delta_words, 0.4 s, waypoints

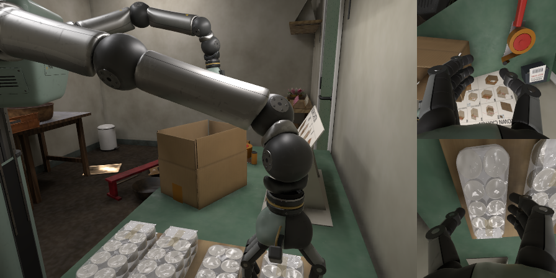R 119 377 408, 0 100 0, -95 0 31, 81, tips 0 -51 145, 23 49 147, 0 48 147, -23 48 147. L 32 157 1134, 9 99 -9, 70 0 72, 48, tips 0 34 145, 23 -32 147, 0 -32 147, -23 -32 146. Base. Camera 427, -1 26 97, 100 3 0

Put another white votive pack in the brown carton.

R right 1 down 19 away 1 ccw 1 close 19t500505500i500494500m500493500r500493500 L left 1 tipaway 0 open 1t500500500i500499500m500500500r500500500 B500499500
